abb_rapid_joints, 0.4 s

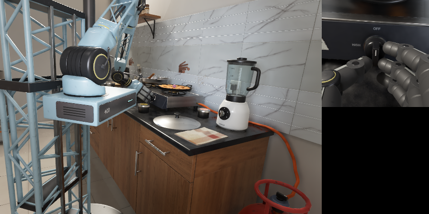R joints -83 42 24 123 69 -61 63, 93 678 894, 58 58 -58, 71 -71 0, 9, tips 0 -17 176, 30 20 178, 0 15 178, -30 14 178. Torso joints 480. Base. Camera 506 -667 1157, -22 95 -23, 97 24 7
MoveAbsJ [-83.4,42.1,24.0,122.8,68.6,-60.9,63.2], vmax, fine, tool0;
g_MoveTo 8.7;
Set_thumb [0.0,-17.3,175.7];
Set_index [30.3,20.5,178.0];
Set_middle [0.0,14.6,177.7];
Set_ring [-30.3,14.0,177.7];
Set_torso [479.9];
Set_base [0.0,0.0,0.0];

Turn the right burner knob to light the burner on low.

MoveAbsJ [-84.9,41.5,21.8,123.3,68.5,-59.7,46.7], vmax, fine, tool0;
g_MoveTo 0.0;
Set_thumb [0.0,-9.7,173.0];
Set_index [30.3,13.6,177.0];
Set_middle [0.0,11.5,177.0];
Set_ring [-30.3,10.9,177.0];
